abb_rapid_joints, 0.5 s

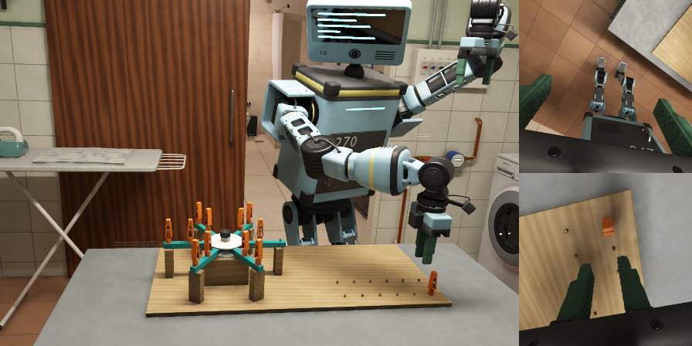R joints 88 20 -66 52 -112 96 -40, 620 -215 973, -1 0 -100, 93 -36 -1, 27. L joints 143 28 -85 82 124 -116 63, 404 154 1373, 0 0 -100, 0 -100 0, 110. Torso joints 494. Base. Camera 1293 -1052 1445, -84 47 -27, 47 88 4
T_ROB_R: MoveAbsJ [88.2,19.6,-66.2,52.2,-112.4,95.9,-40.4], vmax, fine, tool0;
T_ROB_R: g_MoveTo 26.7;
T_ROB_L: MoveAbsJ [142.6,28.3,-85.4,82.1,124.0,-115.7,63.4], vmax, fine, tool0;
T_ROB_L: g_MoveTo 110.0;
Set_torso [493.9];
Set_base [0.0,0.0,0.0];

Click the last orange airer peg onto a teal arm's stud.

T_ROB_R: MoveAbsJ [89.4,11.7,-67.4,38.9,-113.7,91.3,-44.7], vmax, fine, tool0;
Set_base [-0.1,0.0,0.0];
